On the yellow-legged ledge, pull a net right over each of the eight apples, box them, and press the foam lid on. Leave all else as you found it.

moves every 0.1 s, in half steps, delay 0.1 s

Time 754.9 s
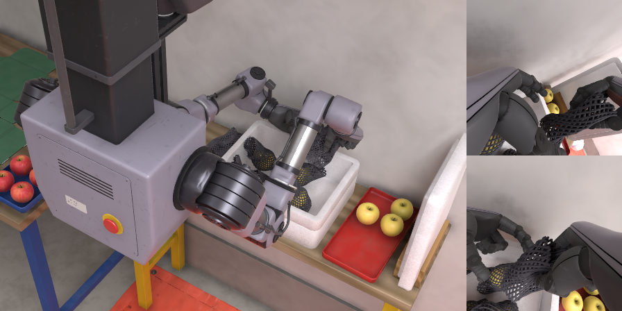C543 R581790560472596508567513573003t515538624i521556626m505556626r489541562l473538556e533786489 L567796577541518410416470456083t515502624i525405625m505404625r489460566l473462560e474760551

R587510447492520479500i500498499r500500502 L459506523533516495500
R596518454491524476500 L457508525533518493500
R597534463489524476500r500500501 L456510526535520494500
R586554472488524478500 L459508525535520494500
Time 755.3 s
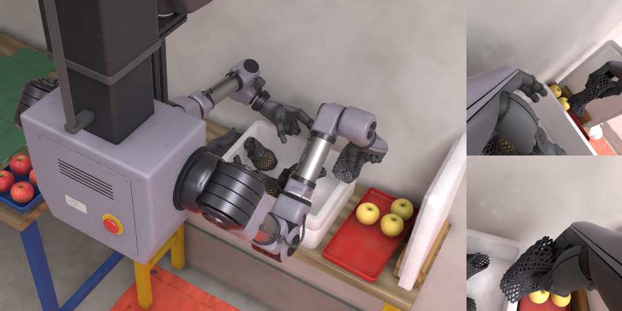C543 R598793551486599506577507563003t515538624i521556625m505555625r489541564l473538557e540787483 L560798581532535412410482460083t515502624i525405625m505404625r489460566l473462560e471761553

R569566479489522480500l500500501 L458508527535518494500
R541564488493516483500r500500501 L457510525535518494500
R518548495497510489500 L457510525535518496500
L457508525535520496500
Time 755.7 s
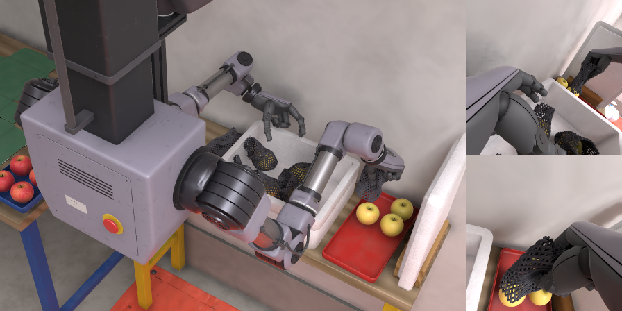C543 R611805547499600500586500551003t515538624i521556625m505555625r489540565l473538558e541789478 L550801587522558421405496470083t515502624i525405625m505404625r489460566l473462560e468762555

R502506501 L458510527533520493500
L459510525533520493500
L459512525533520495500
L457512525535520496500
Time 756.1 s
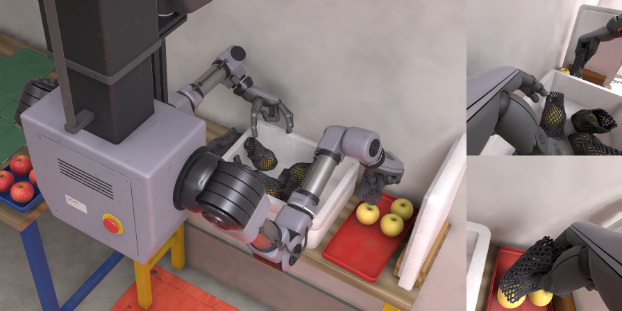C543 R611806547500600500586500551003t515538624i521556625m505555625r489540565l473538558e540789478 L542803593516572433402505482083t515502624i525405625m505404625r489460566l473462560e466763556

L458510527535522494500
L458510527533522493500
L460510530533522495500
L459510531533522495500
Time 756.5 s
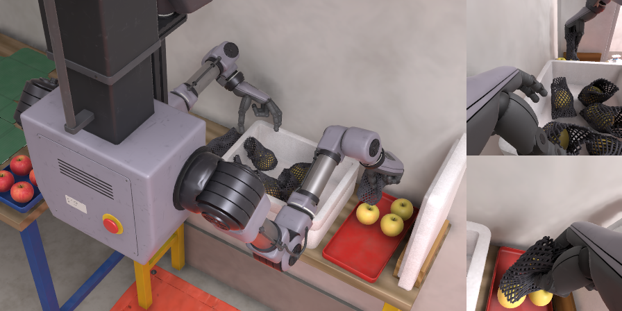C543 R611806547500600500586500551003t515538624i521556625m505555625r489540565l473538558e540789478 L532806600510588453401512501083t515502624i525405625m505404625r489460566l473462560e462766557

L458506533533522495500
L460504534533522495500
L462504536533522495500
L462504536533522495500
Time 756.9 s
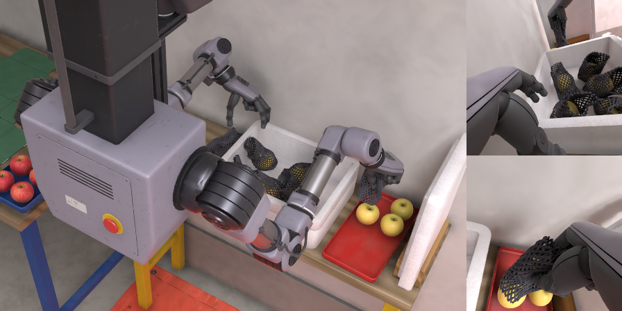C543 R611806547500600500586500551003t515538624i521556625m505555625r489540565l473538558e540789478 L525808607508595471402513517083t515502624i525405625m505404625r489460566l473462560e460767558

L463502539533522493500
L465502539533522493500
L469506539533522495500
L472514536533522495500
